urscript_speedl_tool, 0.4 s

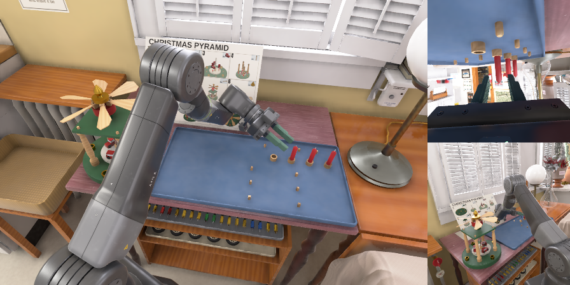R 239 570 575, 74 37 -56, 60 0 80, 34. Base. Camera 643, 1 70 71, 100 -1 0

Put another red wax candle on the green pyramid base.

speedl(in_tool([0.002, -0.003, 0.027, -0.02, 0.02, -0.01]), a=5)
rq_move(177)
set_base([0.000, 0.000, 0.000])
